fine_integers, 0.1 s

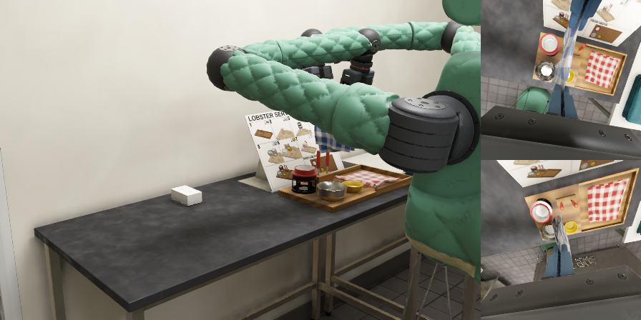R 712 -213 330, -24 -1 -97, 2 -100 0, 2. L 589 -214 331, 24 0 -97, 1 -100 0, 3. Base. Camera -436 1132 583, 74 -63 -25, -65 -76 -1
71155,-21345,32994,31123,270,-3807,243,58940,-21440,33077,31177,157,3734,268,0,0,0

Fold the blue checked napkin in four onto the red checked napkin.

71147,-21503,32994,31120,272,-3801,0,58920,-21600,33070,31180,161,3737,61,-256,-4486,25
